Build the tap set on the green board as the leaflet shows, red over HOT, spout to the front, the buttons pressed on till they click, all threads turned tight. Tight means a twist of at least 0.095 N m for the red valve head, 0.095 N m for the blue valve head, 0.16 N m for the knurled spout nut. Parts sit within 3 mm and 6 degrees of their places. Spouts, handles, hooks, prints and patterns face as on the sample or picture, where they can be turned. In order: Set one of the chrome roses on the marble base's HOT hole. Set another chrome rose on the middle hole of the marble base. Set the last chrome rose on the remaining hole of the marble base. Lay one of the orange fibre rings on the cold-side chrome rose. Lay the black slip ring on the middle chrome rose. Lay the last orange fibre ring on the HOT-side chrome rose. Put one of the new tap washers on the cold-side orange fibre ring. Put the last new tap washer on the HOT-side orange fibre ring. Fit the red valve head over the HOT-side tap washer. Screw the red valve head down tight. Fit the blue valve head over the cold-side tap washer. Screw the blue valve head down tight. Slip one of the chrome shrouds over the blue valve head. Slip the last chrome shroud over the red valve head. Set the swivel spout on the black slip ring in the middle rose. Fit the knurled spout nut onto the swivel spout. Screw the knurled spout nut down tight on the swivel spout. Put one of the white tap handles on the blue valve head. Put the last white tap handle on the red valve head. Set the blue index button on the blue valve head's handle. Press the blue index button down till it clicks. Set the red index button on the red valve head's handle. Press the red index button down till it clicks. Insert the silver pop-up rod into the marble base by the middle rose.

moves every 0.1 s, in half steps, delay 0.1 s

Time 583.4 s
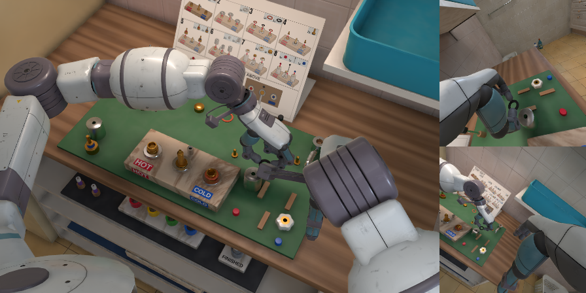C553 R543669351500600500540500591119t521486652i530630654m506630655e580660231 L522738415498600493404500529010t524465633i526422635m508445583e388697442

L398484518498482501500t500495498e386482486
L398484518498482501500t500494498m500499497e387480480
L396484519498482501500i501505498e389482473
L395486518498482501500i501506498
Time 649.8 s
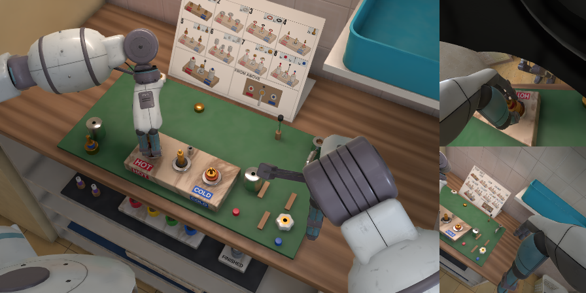C553 R543669351500600500540500591119t521486652i530630654m506630655e580659231 L456741434502600500493500600026t521466653i534419654m508419654e349694432

L502496499503548503500
L499496498503520503500
L499496498
hold
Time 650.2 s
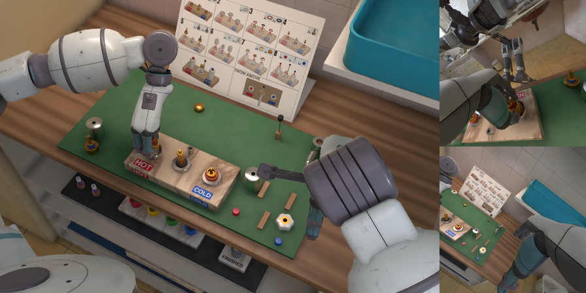C553 R543669351500600500540500591119t521486652i530630654m506630655e580659231 L456741434500600500522500598026t521466653i534419654m508419654e359695436

Lt502482495i498509498m500508497
L499496498500500500500t501492498i499504499m500504499
Lt500501500i500499500m500499500
L500496500500498500500
L500498500500496500500i500499500m500499500
L500498500500490500500t500500499i500499500m500499500
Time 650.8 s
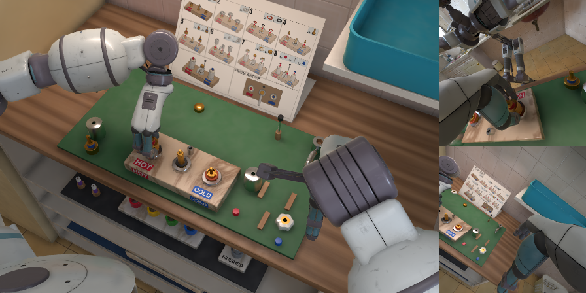C553 R543669351500600500540500591119t521486652i530630654m506630655e580659231 L456741434500600500521500598030t521468653i534417654m509417654e359695436

L500498500500482500500t500501500i500498500m500498500
L500498500500464500500t500506500i500494500m500494500
L499500498500444500500t501506500i500493500m500494500
L497500500500422500500t501504500i500496500
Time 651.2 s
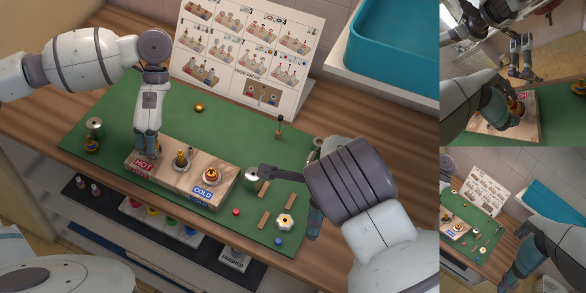C553 R543669351500600500540500591119t521486652i530630654m506630655e580659231 L456741433499600500495500600040t521472653i534412654m509412654e353695434

L498500501499402498500
L498500501500392497500i499500500
L497500500500390497500
L499498498500396497500
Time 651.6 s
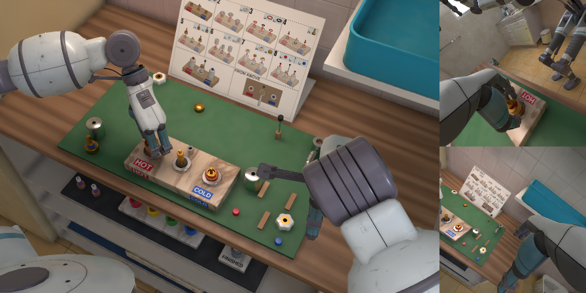C553 R543669351500600500540500591119t521486652i530630654m506630655e580659231 L455741434498600501429498570043t521474653i534410654m509411654e334692425

L500498500499402496500
L500500500499410496500
L499500498500418497500
L499500498500424497500e461492470
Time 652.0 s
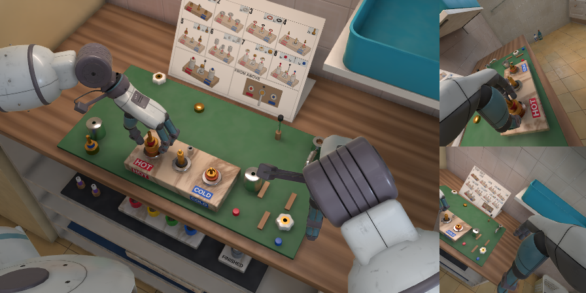C553 R543669351500600500540500591119t521486652i530630654m506630655e580659231 L456741434499600500401499512043t521474653i533410654m509411654e321688415

L499500498500426497500
L500500500502426499500
L500500500502426499500
L500500500502426499500
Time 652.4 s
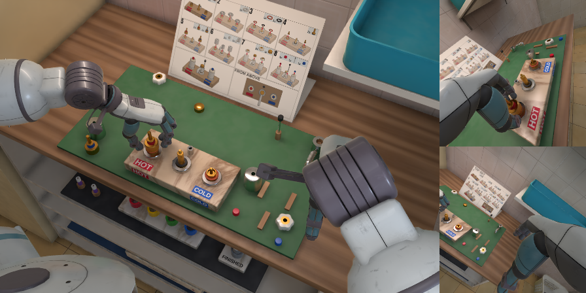C553 R543669351500600500540500591119t521486652i530630654m506630655e580660231 L455741434500600499409499459043t521474653i533410654m509411654e317687412

L499500498501422502500
L500502500501420502500
L502502499501414502500
L502502499501406502500e585520564
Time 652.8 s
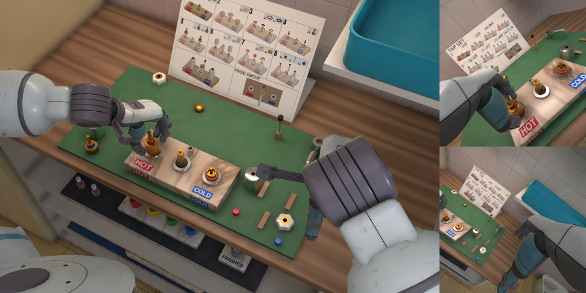C553 R543669351500600500540500591119t521486652i530630654m506630655e580660231 L455741433500600499447499416043t521474653i533410654m509411654e324689418

L500500500501408502500
L500498500503420503500
L502500499503444503500
L503500500503472503500
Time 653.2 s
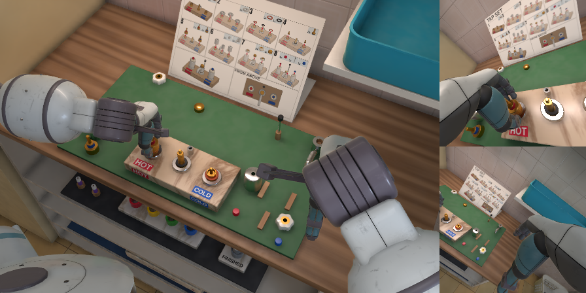C553 R543669351500600500540500591119t521486652i530630654m506630655e580659231 L455741434502600500500500400043t521474653i533410654m509411654e341693428

hold
L497500500
hold
Lt500497500i500503500m501503500
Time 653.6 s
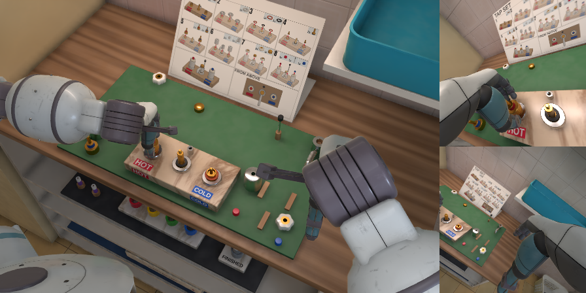C553 R543669351500600500540500591119t521486652i530630654m506630655e580659231 L455741434500600500504500400043t521474653i533410654m509411654e343694429

L499500498t500494500i500506500m501507500
L499500498498502501500t500491500i500509500m500510500
L499500498500504500500t500490500i500511500m500511500
L498500501500508500500t500498500i500499500m500499500
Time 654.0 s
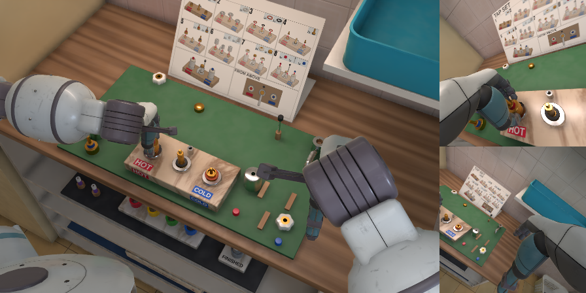C553 R543669351500600500540500591119t521486652i530630654m506630655e580659231 L455741433500600500503500400031t522469653i533417655m509418654e343693429

L498500501500516500500t501487496i499503498m500502497
L500502500500530500500t502474491i498509496m499508495
L500502500500550500500t503467488i498514495m499513494
L500500503500568500500
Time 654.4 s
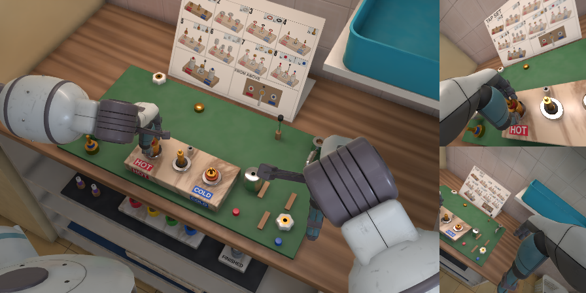C553 R543669351500600500540500591119t521486652i530630654m506630655e580659231 L455741433499600500480500402027t521466652i533418654m509420653e336692426

L500498503500584497500t504468489i498517495m499514495
L500498503500592497500e413478440
L501498502500588497500
L501498502499582496500t503468489
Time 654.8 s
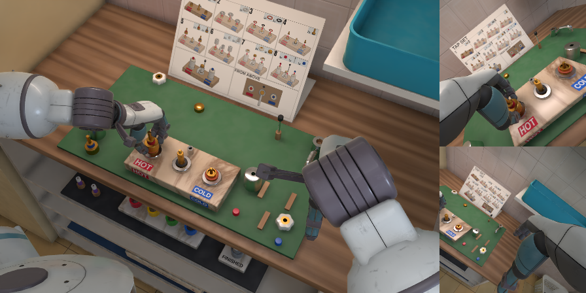C553 R543669351500600500540500591119t521486652i530630654m506630655e580660231 L455741433498600500427499432026t522465652i533417654m508421653e320688415

L501498502499578496500
L500498500499576498500e487500490
L502498499499574498500
L502498499499574498500
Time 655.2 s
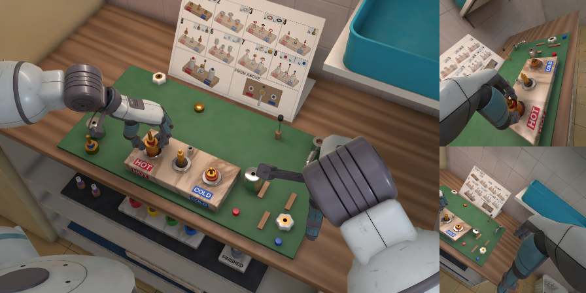C553 R543669351500600500540500591119t521486652i530630654m506630655e580659231 L455741434499600500402499481026t521465652i533417654m508420653e317687412

L502498499499576498500
L502498499500576500500
L502498499500580500500
L500498497500590500500
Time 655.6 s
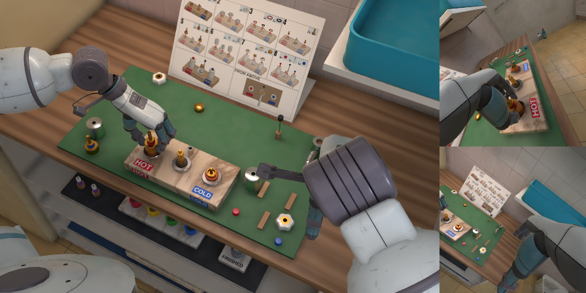C553 R543669351500600500540500591119t521486652i530630654m506630655e580659231 L455741434500600500407500536026t521465652i533417654m508420653e323689417

L500498497500600503500e579518556
L500498497500606503500
L500498497501610502500e604516559
L499498496501612502500
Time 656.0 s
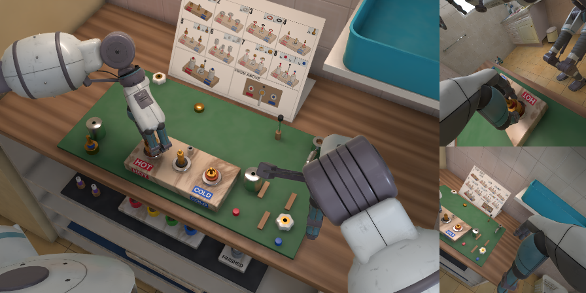C553 R543669351500600500540500591119t521486652i530630654m506630655e580659231 L455741434502600500457501590026t520465652i533418654m508420653e341693429

L499498496503604503500
L497498497501588504500e586508534
L497498497501564504500
L496498498503532503500
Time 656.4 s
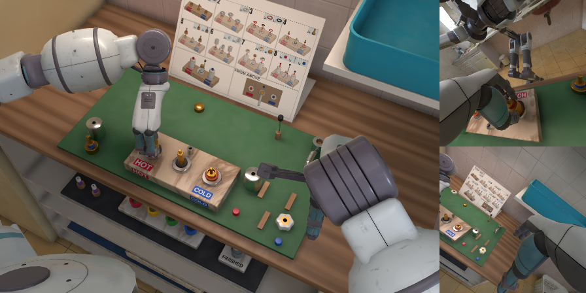C553 R544669351500600500540500591119t521486652i530630654m506630655e580659231 L456741434501600499519501598026t520466652i533418654m508421653e358695436

hold
L496498498503500503500
hold
L499500498500500500500
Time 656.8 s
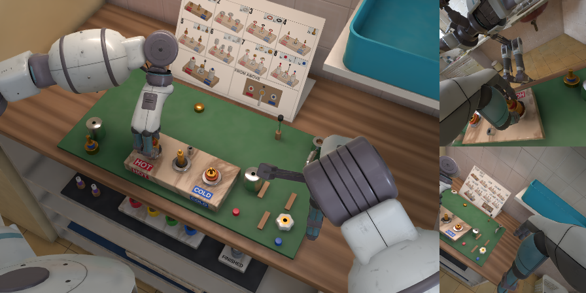C553 R543669351500600500540500591119t521486652i530630654m506630655e580659231 L456741434501600499523500597026t520466652i533418654m508421653e359695436

hold
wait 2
L496498498501498502500t503477493i499512497m500509497
L494498500503498503500t501493498i500504499m500503499
L494498500503496503500t500501500i500499500m500499500
